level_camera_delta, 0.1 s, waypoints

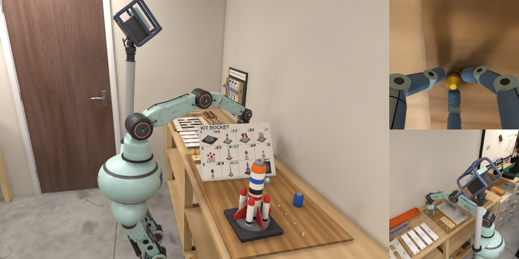R 326 702 1566, 0 100 0, -25 1 -97, 25, tips 0 -22 146, 17 10 146, -18 10 145. Base. Camera 1595, 1 34 94, 100 -2 0

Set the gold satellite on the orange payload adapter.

R500500500500500500502t500501501i500500501m500500501 B500500500
